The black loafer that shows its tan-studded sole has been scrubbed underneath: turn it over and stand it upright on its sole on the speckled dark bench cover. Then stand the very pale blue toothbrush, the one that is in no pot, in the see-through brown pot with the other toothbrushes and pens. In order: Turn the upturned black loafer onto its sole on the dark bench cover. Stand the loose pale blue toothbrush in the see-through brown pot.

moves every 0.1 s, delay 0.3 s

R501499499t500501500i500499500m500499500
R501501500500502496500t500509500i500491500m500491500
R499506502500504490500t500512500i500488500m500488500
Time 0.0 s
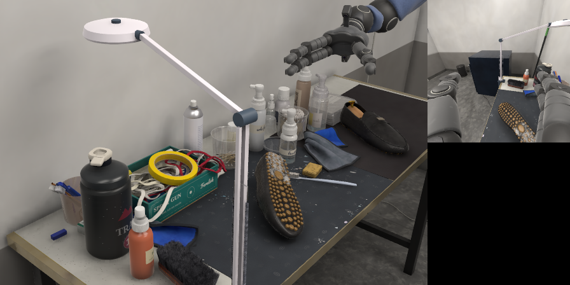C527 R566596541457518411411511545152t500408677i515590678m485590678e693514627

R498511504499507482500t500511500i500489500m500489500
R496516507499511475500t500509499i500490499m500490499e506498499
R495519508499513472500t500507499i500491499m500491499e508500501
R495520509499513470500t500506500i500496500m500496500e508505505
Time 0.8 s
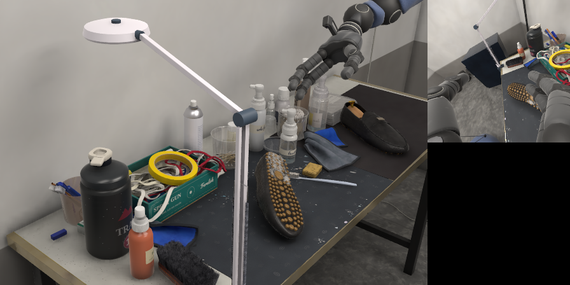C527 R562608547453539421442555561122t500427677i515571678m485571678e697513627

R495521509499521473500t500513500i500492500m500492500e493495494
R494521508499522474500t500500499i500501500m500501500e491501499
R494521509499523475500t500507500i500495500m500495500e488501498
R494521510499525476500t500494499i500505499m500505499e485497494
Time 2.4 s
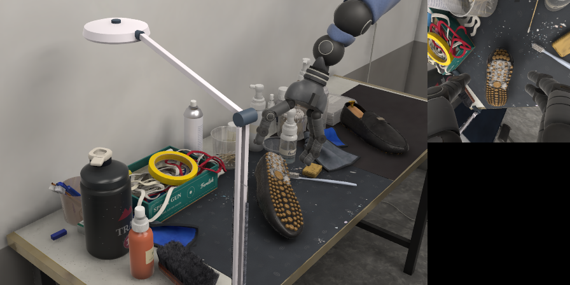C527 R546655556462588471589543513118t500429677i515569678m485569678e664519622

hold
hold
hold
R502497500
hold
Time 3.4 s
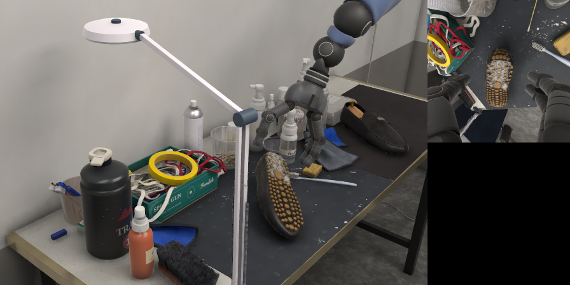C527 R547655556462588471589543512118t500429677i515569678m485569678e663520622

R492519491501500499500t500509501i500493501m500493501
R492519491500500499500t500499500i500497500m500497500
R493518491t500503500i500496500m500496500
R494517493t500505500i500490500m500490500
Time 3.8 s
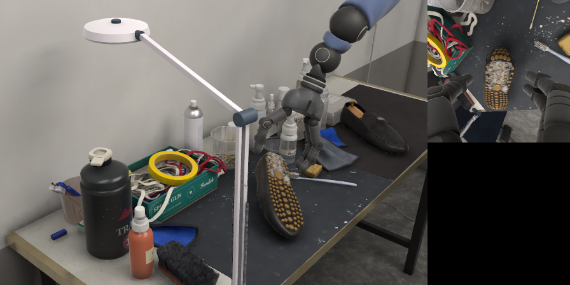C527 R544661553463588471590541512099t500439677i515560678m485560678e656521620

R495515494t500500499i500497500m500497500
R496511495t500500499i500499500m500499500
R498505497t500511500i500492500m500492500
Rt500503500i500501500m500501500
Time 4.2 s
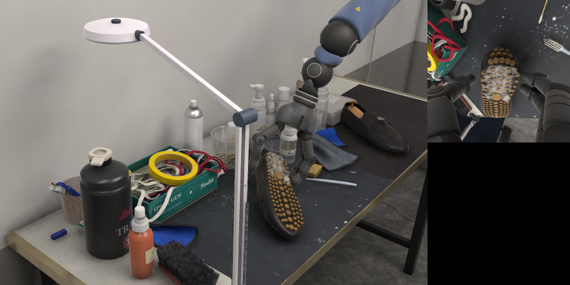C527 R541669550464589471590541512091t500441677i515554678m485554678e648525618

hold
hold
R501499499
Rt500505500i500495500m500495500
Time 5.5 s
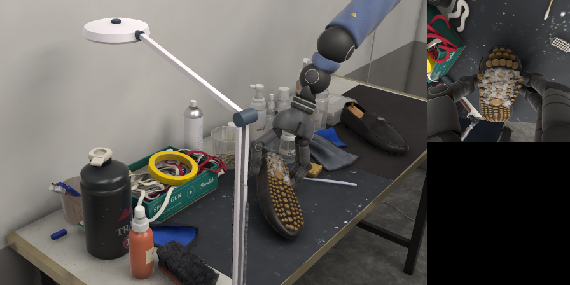C527 R540671550464588471590541512073t500451676i515547678m485547678e647526618

Rt500505499i500497499m500497499
Rt500511499i500493499m500493499
Rt500516497i500491498m500489498
Rt500515498i500490499
R501491498500499498500t500515497i500488498m500488498
R500479496500498493500e500499499
R499466492500496489500e500497497
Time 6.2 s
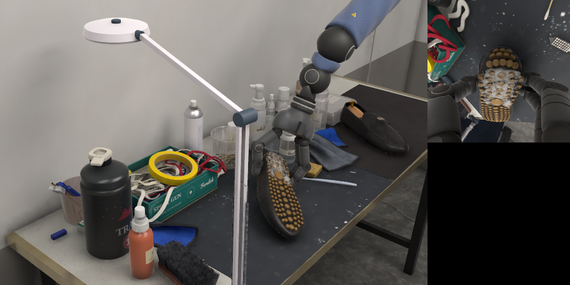C527 R540671550464588471590541512066t500455676i515543678m485544678e647526618

R500458489500495487500e497491489
R500452485499495487500e494493489
R500451480499495487500e490493487
R500453477499496489500e487498488
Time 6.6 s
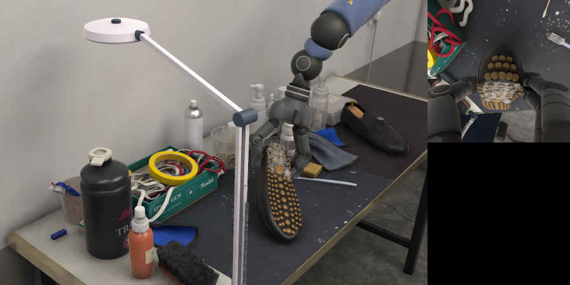C527 R540662548475592469594531516065t500455676i515543678m485544678e647525617

R500455473499497491500i500491499m500487498e488497487
R502456472499497493500e488500489
R502456471500498495500e490496488
R502461474500499496500
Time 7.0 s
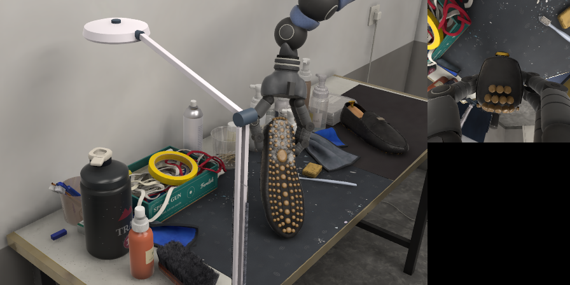C527 R540643539493594467597514521065t500455676i515541677m485544678e644521611

R502468477499499498500e493498492
R502478484499499499500e493508501
hold
hold
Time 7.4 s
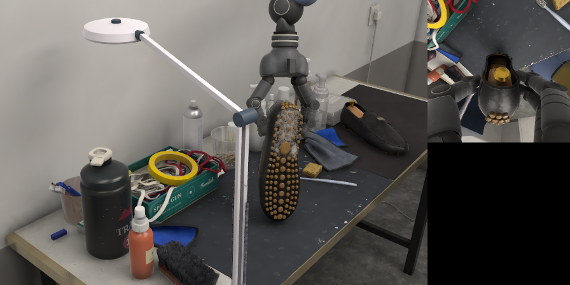C527 R541627527501594467597507523065t500455676i515541677m485544678e641517605

hold
hold
hold
hold
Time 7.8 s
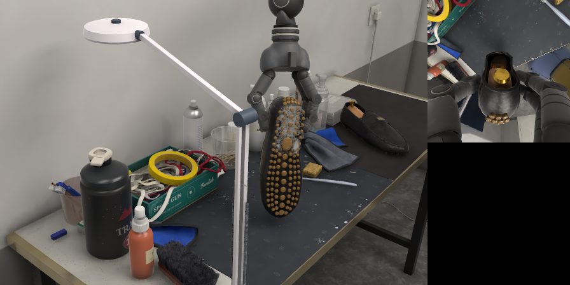C527 R541624525502594467597507524065t500456676i515541677m485544678e640518605

R502497499
R502497498
hold
hold
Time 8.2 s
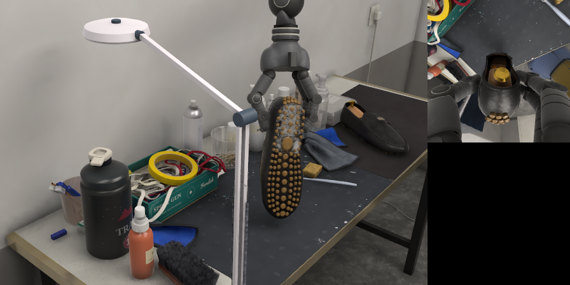C527 R541623525502594466597507524065t500456676i515541677m485544678e640518605

hold
R500497498500508497500t500520496i500488499m500482497
R500497496500518493500t500521495i500487498m500481496
R499497495499526490500t500522495i500486498m500480496
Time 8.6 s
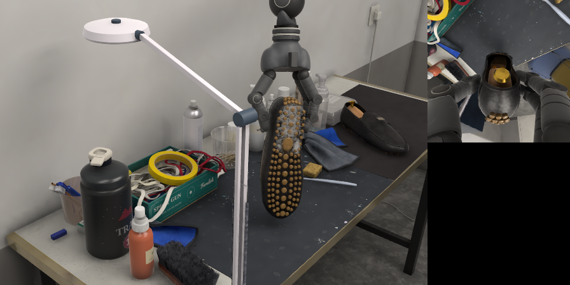C527 R541623524502594466597507524065t500456676i515541677m485544678e640518606

R498497494499533488500
R498498493500538487500
R498497491500540486500e489519508
R499497491499540485500
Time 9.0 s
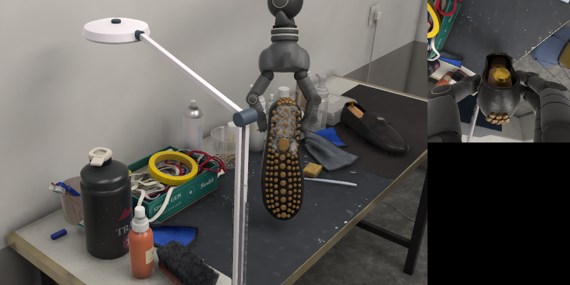C527 R540623523502594465599493486064t500456676i515541678m485544678e638522607

R498498492499541485500
R498498492499541485500
R498497491498540484500
R498497491497540484500e490521508
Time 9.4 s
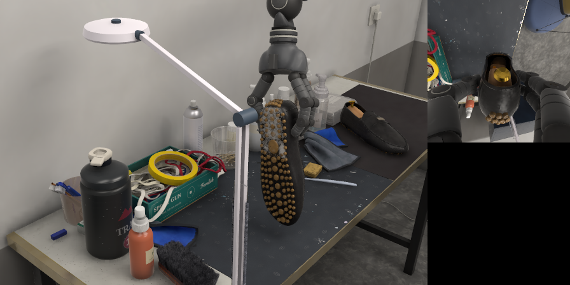C527 R539624519501593464575476439064t500456676i515540678m485544678e635528610

R498497492496540484500e491523510
R498498492496540483500e493523511
R498497491496540483500e494522510
R497497491496541484500
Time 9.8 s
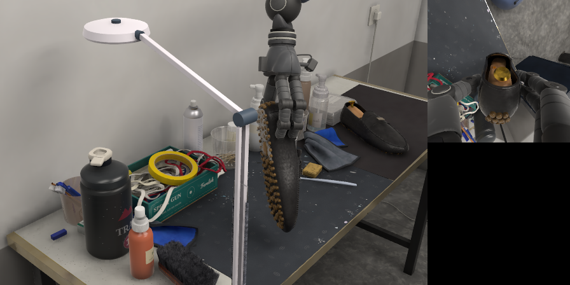C527 R537624516499592460511460409064t500456676i515540678m485544678e631536614

R498497491495541484500
R498498491494540483500
R498498492492539482500
R498498493490538482500e500530517
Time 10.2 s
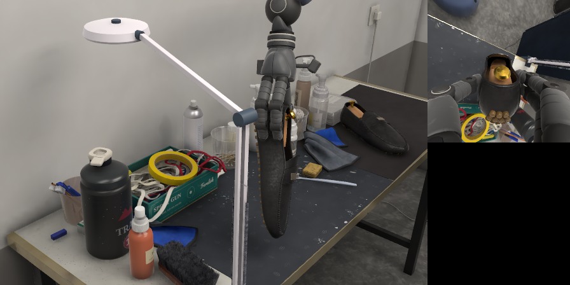C527 R535624512496590456454459421064t500456676i515540678m485544678e630542616

R499497493488538482500e502533519
R499498493487538482500e505532520
R500499495487537482500
R504505505489532484500e517520522
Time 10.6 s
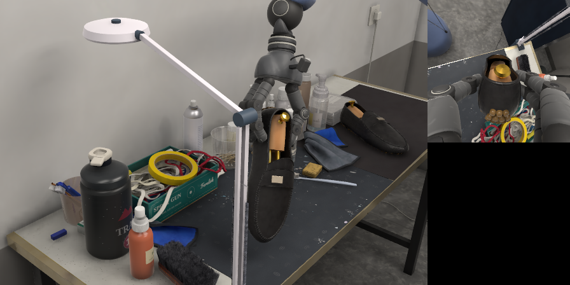C527 R533624509491585448407474474064t500456676i515540678m485544678e630554623

R507513517490525488500e526512524
R510519527493515493500e529514526
R511522533495507497500e528519526
R512524534497503499500e524524523
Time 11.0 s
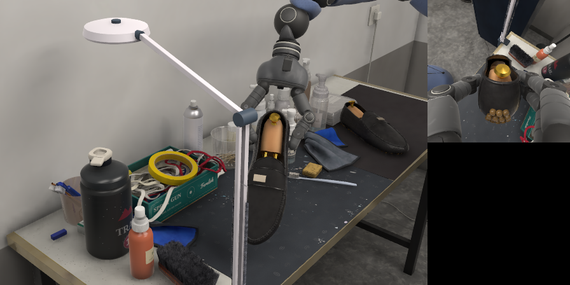C527 R534628511483579441403496524064t500456676i515540678m485544678e637562632

R511525532
R511527529e519514514
R509528526e517508511
R508530521e513513510
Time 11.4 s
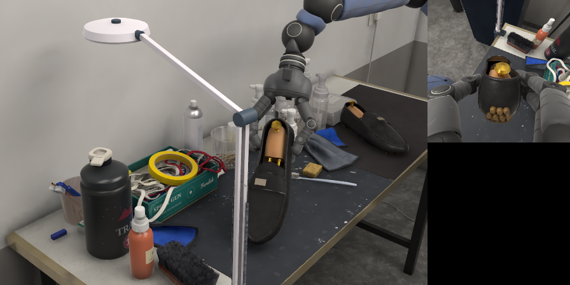C527 R538637523481576438405501530064t500456676i515540678m485544678e645568639

R507532517e508517508
R505531512e505512505
R504526509e502503501
R503524506e500502500
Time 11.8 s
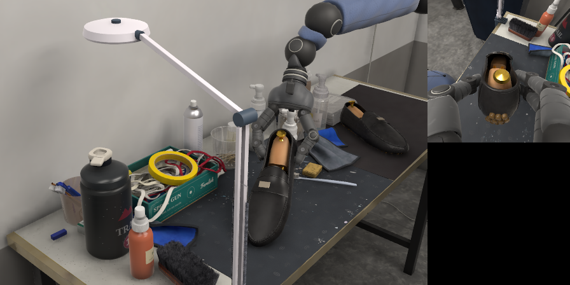C527 R542652535481576438405501530064t500456676i515540677m485544678e654575646

R502521503
R502519502
R502516501
R502515501
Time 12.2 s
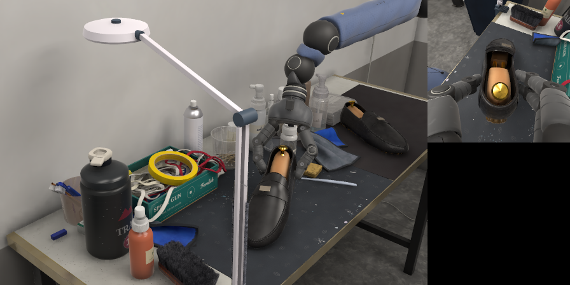C527 R543662539481576438405501530064t500456676i515540677m485544678e656576647

R502514500e496497497
R501512500e495494496
R501510499e494497496
R501506499e495499497
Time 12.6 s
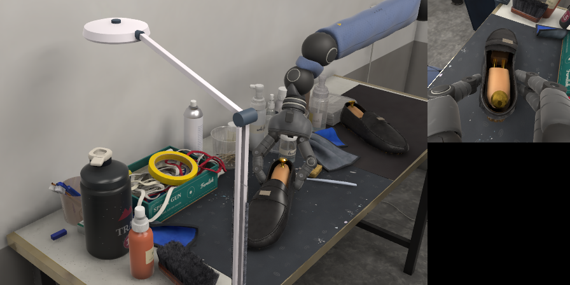C527 R544671540480576438405500530063t500456676i515540677m485544678e655578647

R501501499e496499497
hold
hold
R501500498t500515498i500490500m500486498
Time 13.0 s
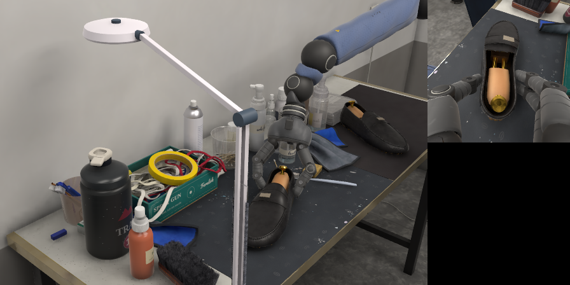C527 R544674540480576438405500530063t500456676i515540677m485543678e654577647

Rt500503504i500504504m500498502
R501499499t500478506i500524505m500520504
Rt500462502i500543502m500540501
Rt500457497i500540498m500543498
Rt500471495
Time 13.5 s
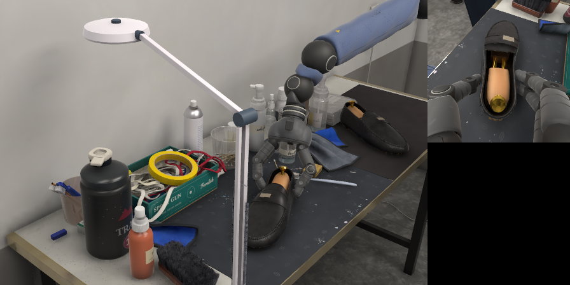C527 R544674540480576438405500530065t500455677i515541679m485544678e655577647

Ri500514496m500513497
R501498499
Rt500498499
R501492500501500500500t500507499i500492499m500492499
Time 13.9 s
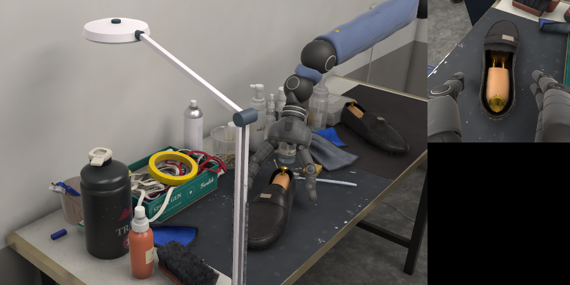C527 R544675540481576438405500530149t500413678i515583680m485586679e654577646

R501481502501499501500t500511500i500488500m500489500
R502467503502497502500t500511500i500489500m500489500
R504456505503496502500t500509500i500489500m500489500
R507451508506491504500t500507500i500489500m500489500
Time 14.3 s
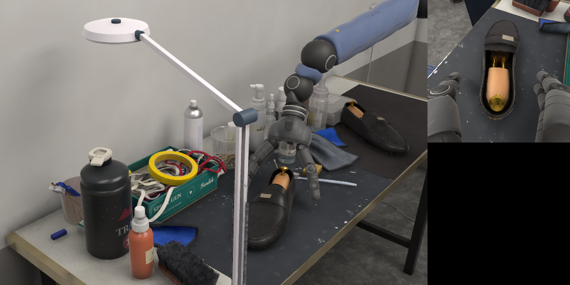C527 R544673541481577439405500530149t500413677i515585679m485585679e655576647

R514453511510484507500t500506499i500489499m500489499
R519457513514478509500t500506499i500489499m500489499e505471493
R522463513516474510500t500506500i500488500m500489500
R523468513517472510500t500507500i500487500m500487500
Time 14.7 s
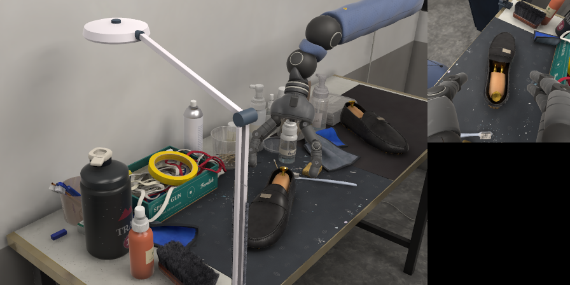C527 R545657543482579441403495523126t500424677i515572678m485573679e658570647

R524470514517471510500t500508500i500487500m500487500
R524472514517471509500t500509499i500488499m500488500
R524476514516471508500t500509500i500488494m500488495
R523481513515469506500t500510500i500488488m500488489e502468484
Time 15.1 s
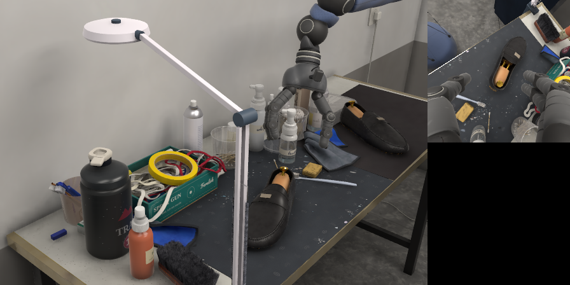C527 R556640550489589456405478479102t500432677i515556678m485557678e663553643

R522486513515469503500t500510500i500486484m500487483e498468481
R522490513515469501500t500510500i500489488m500489487e498463478
R522490512515469501500t500512493i500489493m500489492e504452471
R521490511513471501500t500512488i500490498m500489498e507455472
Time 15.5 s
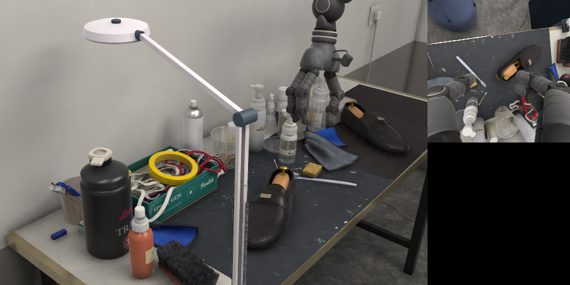C527 R565632556493595471423476441078t500442677i515542672m485543673e665543639

R519491510512474501500t500512484i500494499m500493499
R515494509509480501500t500512488i500495500m500495500e505476483
R511496506507486500500t500510493i500496500m500495500e506475482
R507496503504491500500t500508497m500496500e505479484
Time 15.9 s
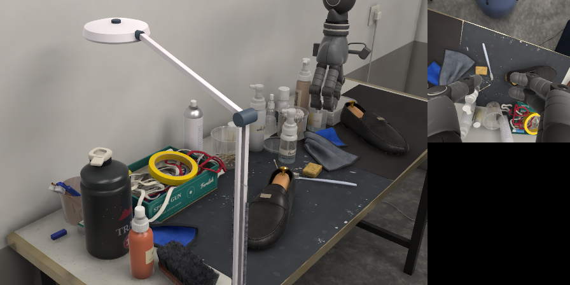C527 R574628562499599489458490410049t500457671i515528660m485529660e667525628

R503497500502496500500t500506499
Rt500505500
Rt500503500
Rt500505498i500497498m500496498
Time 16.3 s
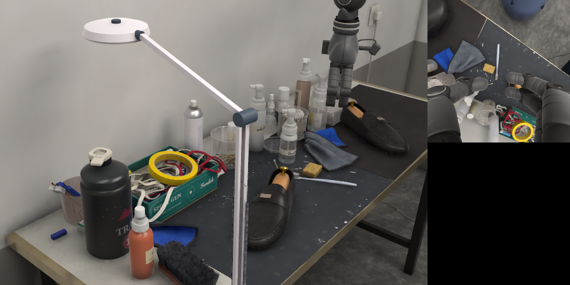C527 R579627565500600500480500402030t500470658i515523660m485523660e671515621

R502499499t500501500i500499500m500499500
R502503499t500504499i500496499m500496499e499507501
R501509499t500501501i500501501m500502501e499513501
R501515499t500501501e499519501
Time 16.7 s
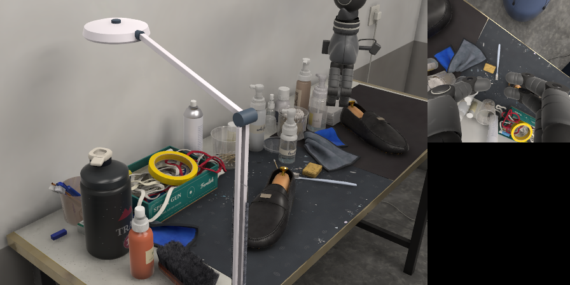C527 R578627565500600500481500402024t500475658i515522660m485521660e671514621

R501518499e499522501
R501523499e498525502
R501524499e497525502
R501521499e498524502
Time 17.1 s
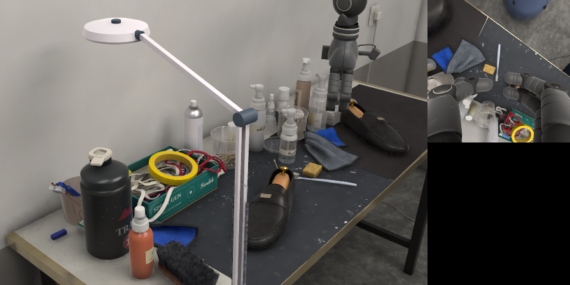C527 R579631565500600500481500402021t500477658i515520660m485520660e671518621

R502518499e499523502
R502518499e499523502
R501518499e499522501
R501518499e499522501
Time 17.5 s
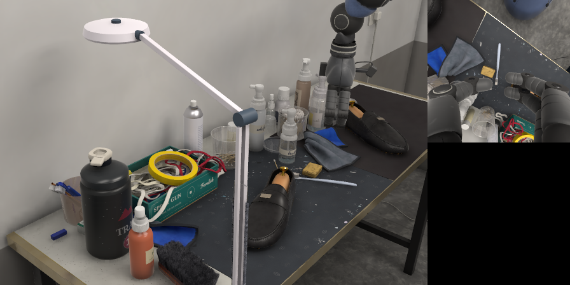C527 R578642565500600500481500402022t500477659i515521660m485521660e670528621

R501519499e498523502
R501518499e498522502
R501517499e499521501
R501517499e499522501
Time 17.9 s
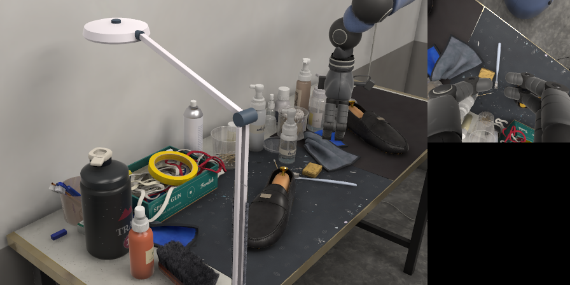C527 R579650565500600500481500402022t500477659i515521660m485521660e670537621

R501519499e499523501
R501518499e499523501
R501518499e499523501
R501520500e499523502
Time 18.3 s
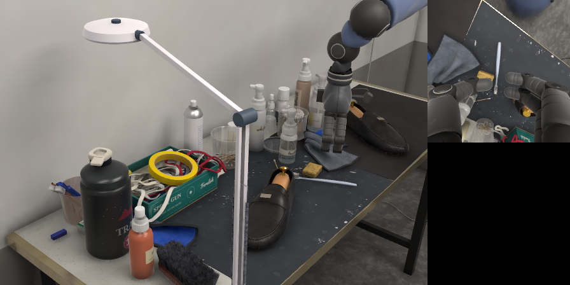C527 R579659565500600500481500402022t500477659i515521660m485521660e670545621

R501519500e499522501
R501518499e499522501
R501516499e499522501
R501513499e501520500
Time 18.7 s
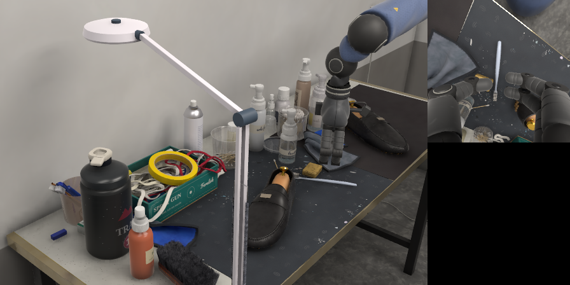C527 R579669565500600500481500402022t500477659i515521660m485521660e670556621

R501507499e501514500
Re499507501
hold
hold
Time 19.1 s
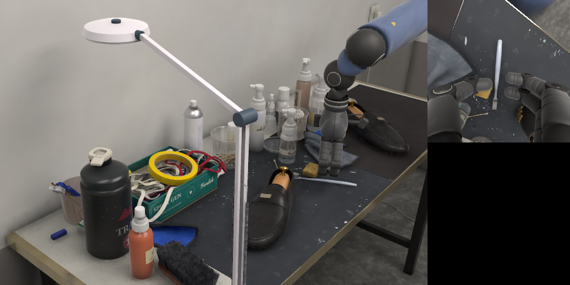C527 R579676565500600500481500402022t500477659i515521660m485521660e671564620

hold
hold
R501500500
R501502500
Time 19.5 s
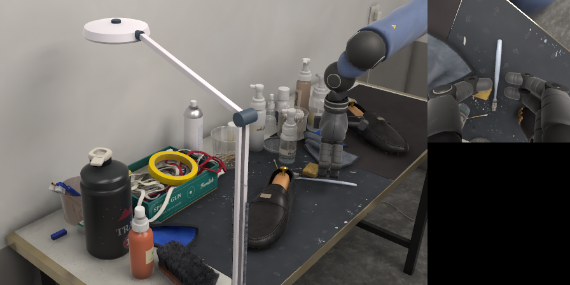C527 R579676565500600500481500402022t500477659i515521660m485521660e671564620

R501503500500501500500
R500504501
R500504501500501500500
R501504501
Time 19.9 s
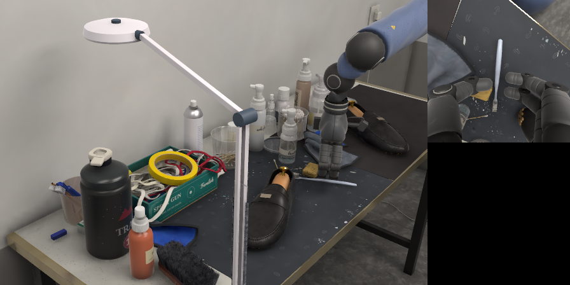C527 R579677565500600500480500402022t500477659i515521660m485521660e670564621

R501504500
R501504500500501501500
R501504500
R501504500
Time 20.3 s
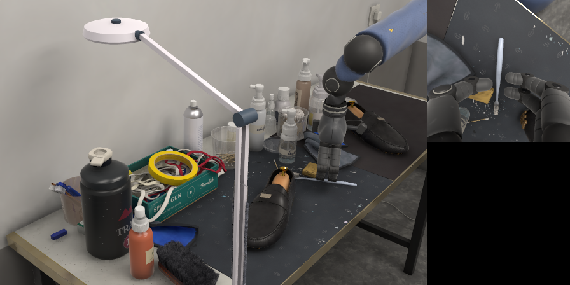C527 R578680566500600500479500402022t500477659i515521660m485521660e670565622

R501504500
R501505499
R501505499
R501504499
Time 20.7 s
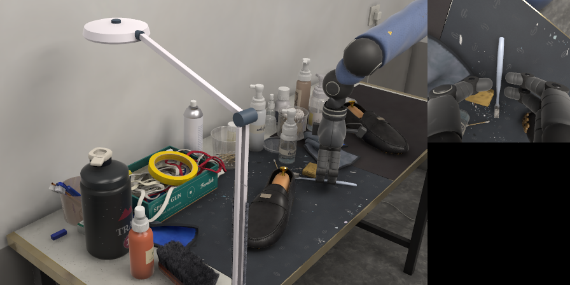C527 R578682566500600500479500402022t500477659i515521660m485521660e670567623

R501503499
R500504499
R500504500
R501504500
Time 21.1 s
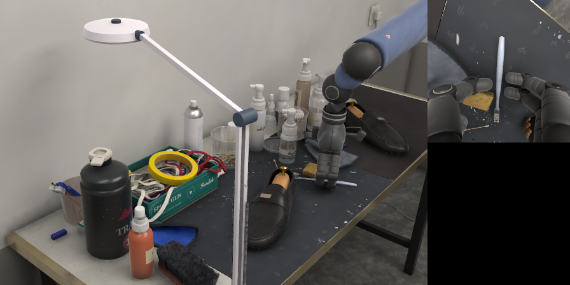C527 R579685566500600500479500402022t500477659i515521660m485521660e668568623

R501498499
hold
hold
hold
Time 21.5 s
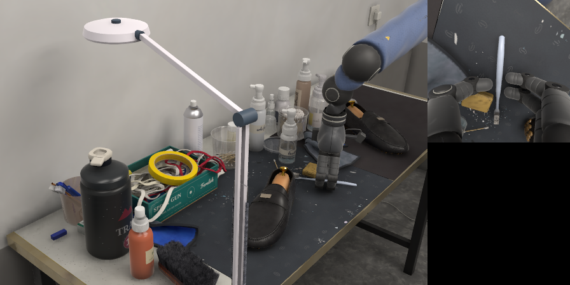C527 R578685566500600500479500402022t500477658i515521660m485521660e668568623

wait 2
R501500500t500505500i500495500m500495500
R501503500
R501506500
R501508500t500503501i500496501m500496501
R501509500i500496501m500496501
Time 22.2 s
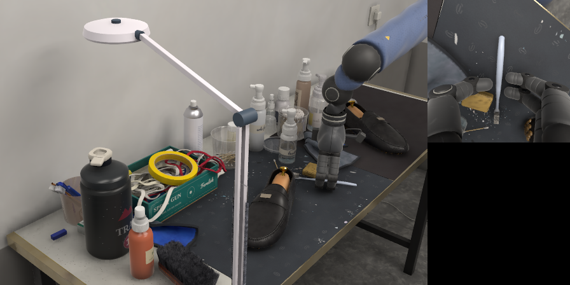C527 R578685566500600500479500402018t500479658i515520660m485520660e668568623

R501508500t500502501
Rt500502501i500496501m500496501
Rt500503501i500496501m500496501
Rt500499501
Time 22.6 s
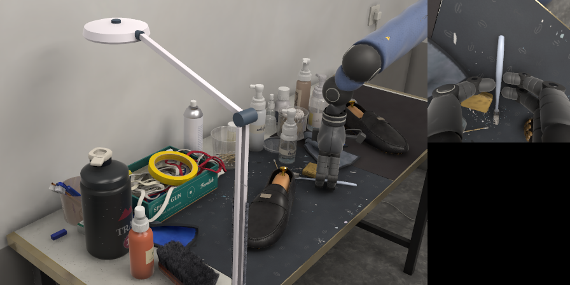C527 R578686566499600500479500402011t500482657i515516659m485516659e668568623

R501507501i500501501m500501501
Rt500504498i500497499m500497499
Rt500510496i500493497m500493497
Rt500513493i500490495m500490495
Rt500512494i500490496
